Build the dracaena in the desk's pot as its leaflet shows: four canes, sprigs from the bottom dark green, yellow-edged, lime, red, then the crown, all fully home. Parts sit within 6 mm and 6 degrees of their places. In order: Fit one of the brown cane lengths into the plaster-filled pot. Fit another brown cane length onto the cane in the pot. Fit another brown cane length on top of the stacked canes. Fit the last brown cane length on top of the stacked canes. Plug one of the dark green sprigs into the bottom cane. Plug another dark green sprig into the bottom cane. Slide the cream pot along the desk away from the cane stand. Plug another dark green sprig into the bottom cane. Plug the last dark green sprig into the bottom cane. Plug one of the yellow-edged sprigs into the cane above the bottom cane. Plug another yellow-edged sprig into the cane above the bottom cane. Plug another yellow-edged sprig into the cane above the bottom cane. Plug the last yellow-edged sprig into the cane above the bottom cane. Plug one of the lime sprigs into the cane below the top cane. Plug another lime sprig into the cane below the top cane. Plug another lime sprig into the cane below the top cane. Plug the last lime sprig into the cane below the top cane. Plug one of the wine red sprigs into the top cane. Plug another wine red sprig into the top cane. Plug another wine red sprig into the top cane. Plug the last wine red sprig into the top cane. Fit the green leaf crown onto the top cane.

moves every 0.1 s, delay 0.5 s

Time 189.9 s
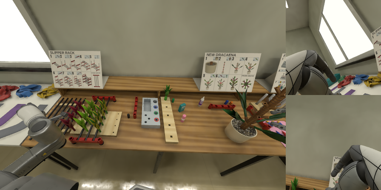C543 R629589313447559561516437576015t515529634i516573635m507547580r489543571e644518205 L358612341445568548563572470014t515471634i517428635m507453580r489456571e362608232

B499503507
B496509519
B494515532
B491521544
B489526555
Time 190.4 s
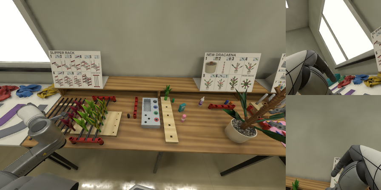C543 R627589313447558561516436575015t515529634i516573635m507547580r489543571e643518205 L358612341445568548563572470014t515471634i517428635m507453580r489456571e362608232

B486530563
B485533570
B484534575
B484535577
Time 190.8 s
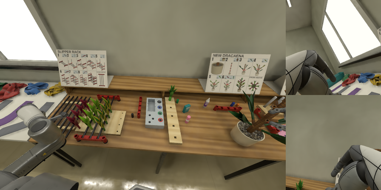C543 R627589313446558561517436575015t515529634i516573635m507547580r489543571e642518205 L358611341445568548562572470014t515471634i517428635m507453580r489456571e360608232

B483535576
B484533572
B486530567
B488527559
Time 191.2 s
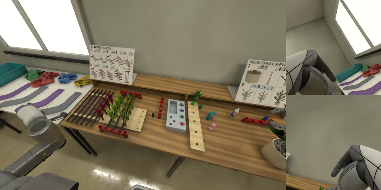C543 R627589313446558561516436575015t515529634i516573635m507547580r489543571e643518205 L358612341445568548563572470014t515471634i517428635m507453580r489456571e361608232

B490523548
B493517536
B496511524
B498505511
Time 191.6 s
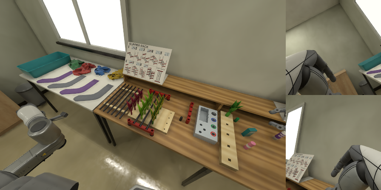C543 R627588313446559561516436575015t515529634i516573635m507547580r489543571e644518205 L358612341445568548563572470014t515471634i517428635m507453580r489456571e362607231

hold
hold
hold
hold
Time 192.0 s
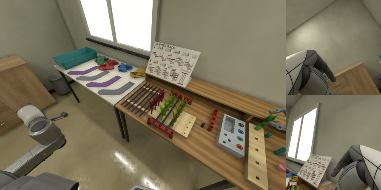C543 R627588313447559561516436575015t515529634i516573635m507547580r489543571e644518205 L359612341445569548563572470014t515471634i517428635m507453580r489456571e363608232

hold
R497502504499500500500
R495507509498501500500
R492513516497501501500
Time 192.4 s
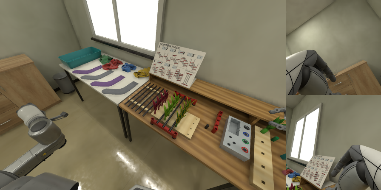C543 R627589313447558561516436575015t515529634i516573635m507547580r489543571e643518205 L358612341445568548563572470014t515471634i517428635m507453580r489456571e361608232

R488517522495502501500
R484522529494502501500
R482527534492503501500
R481529538491504501500
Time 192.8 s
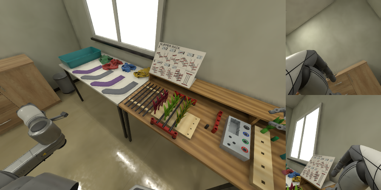C543 R627589314446559561516437576015t515529634i516573635m507547580r489543571e644519206 L358612341445568548563572470014t515471634i517428635m507453580r489456571e362608232

R480530539489504501500
R479531539488504500500
R479530539488505500500
R478530539487505500500
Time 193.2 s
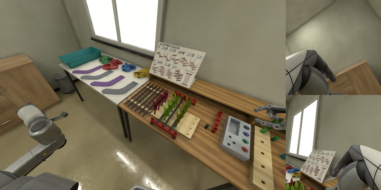C543 R622597324447562558519442579015t515529634i516573635m507547580r489543571e648528211 L358612341445568548563572470014t515471634i517428635m507453580r489456571e362608232

R477530538487505499500
R475529538487505499500
R475530538487505499500
R475530537488505498500
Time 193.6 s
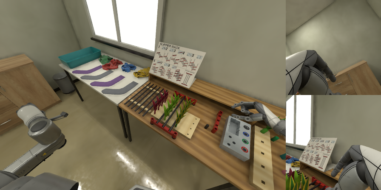C543 R614611340448569550524456586015t515529634i516573635m507547580r489543571e651543224 L358612341445568548563572470014t515471634i517428635m507453580r489456571e362608232

R476531535489506498500e483530545
R477532532489506498500e480531543
R479532529489505498500
R481527522491504499500
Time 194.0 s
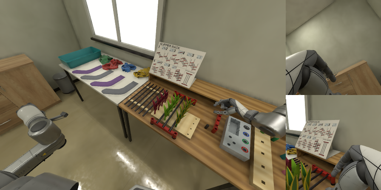C543 R605625356450577540531473591015t515529634i516573635m507547580r489543571e650552244 L358612341445568548563572470014t515471634i517428635m507453580r489456571e362608232

R484522516493503499500
R489516509495502499500
R493509505
R497504501499501500500
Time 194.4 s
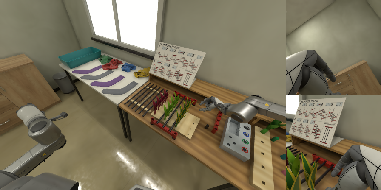C543 R594639372454584529537489592015t515529634i516573635m507547580r489543571e643563264 L358612341445568548563572470014t515471634i517428635m507453580r489456571e362608231

R499501499
hold
hold
hold
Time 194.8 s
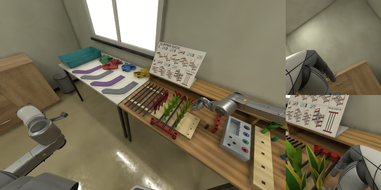C543 R588649379456587521541499591015t515529634i516573635m507547580r489543571e636569275 L358612341445568548563572470014t515471634i517428635m507453580r489456571e362607231

hold
R501499499
hold
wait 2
R498504500t500504500i500498501
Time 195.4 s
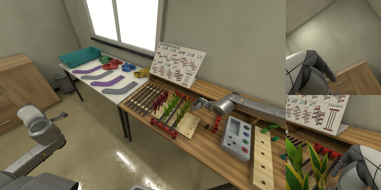C543 R587651380456587520542500591015t515529634i516573635m507547580r489543571e635570277 L358612341445568548563572470014t515471634i517428635m507453580r489456571e362607231

R495509501i500496501
R493512502t500502500i500499500
R493512502t501506498i501494498m500500499r500500499
R493513502t500500499i500498500m500500501r499500500
R493513501t500499500i500499500r500500501
R493512501501500499500m500500501r500500501
R494510501
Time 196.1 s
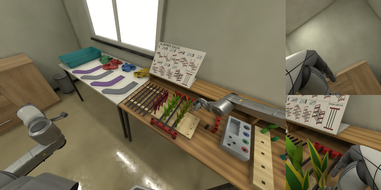C543 R586653380456587520542500591011t515532635i516572636m507547580r489543571e634571278 L358612341445568548563572470014t515471634i517428635m507453580r489456571e362607231

hold
R500501499
hold
hold
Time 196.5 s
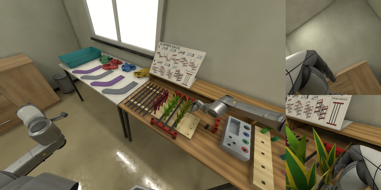C543 R583659381456587520541500591008t516534634i517568636m507547580r489543571e632576280 L358612341445568548563572470014t515471634i517428635m507453580r489456571e362607231

Rt501503500i500498500
Rt501505500i500496500
hold
Rt500504500i500496500
Rt501503500i501496500
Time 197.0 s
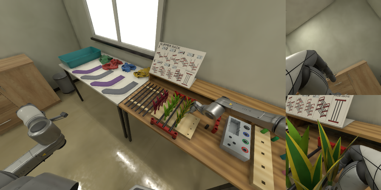C543 R582661382457588521541499591009t516532634i517568635m507547581r489543572e630578280 L358612341445568548563572470014t515471634i517428635m507453580r489456571e362607231

Rt501503500i501496500
Rt500501499i500498499r500500499
Rt500505498i500495498m500500498r500500498
Rt501510497i501491497m500500496r500500497
Rt501511497i502491497r500500497
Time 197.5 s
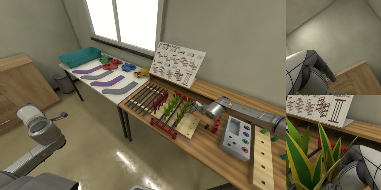C543 R582661382457588521541499591002t516537634i517564635m507547581r489543572e630578280 L358612341445568548563572470014t515471634i517428635m507453580r489456571e362607231

R500496499t501510497i502491497m500500497r500500497
R500491499t501510497i502490497m500500497r500500497
R500487499t501510497m500500497r500500497
R500485499t501510497m500500497r500500497
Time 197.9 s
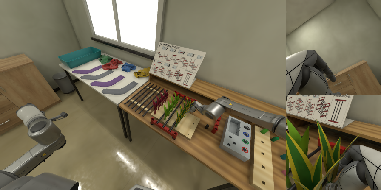C543 R582661382457588521541499591001t516538634i517563635m507547580r489543571e630578280 L358612341445568548563572470014t515471634i517428635m507453580r489456571e362607231

R501484500t501510497m500500497r500501497
R504483501499499499500
R508479501497499498500t501510497m500500497r500501497
R512473501496498498500
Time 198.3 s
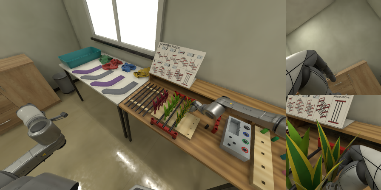C543 R582660382457588521541499591000t517539634i518562635m507547576r489543567e631577280 L358612341445568548563572470014t515471634i517428635m507453580r489456571e362607231

R513466496494497497500t501509497m500500497r500501498
R515461487492496496500
R512458476490496496500t501509497m500501498r500502499
R508458467488496496500
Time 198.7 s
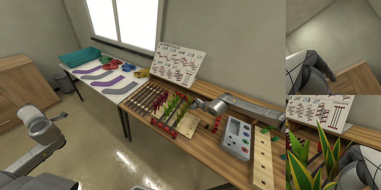C543 R582654382457588520541499591000t517540634i518562635m507547572r489544563e632573280 L358612341445568548563572470014t515471634i517428635m507453580r489456571e362607231

R501459463486495495500
R496458463485495494500
R492458467485495495500
R490460471486495495500
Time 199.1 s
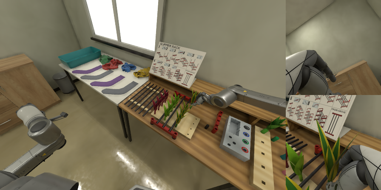C543 R588640380461591511538505592000t517540634i518561635m507547569r489545561e635561279 L358612341445568548563572470014t515471634i517428635m507453580r489456571e362607231

R489464475487496496500
R491470479489497497500e496480503
R492477484492497498500e497485502
R494484489495498499500e497492503
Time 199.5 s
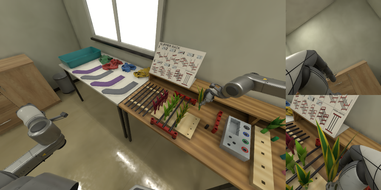C543 R589623365468594492534520592000t517540634i518561635m507548568r489547560e640546273 L358612341445568548563572470014t515471634i517428635m507453580r489456571e362608231

R497491493497499500500e498496502
R499496496
hold
R500499499499500500500
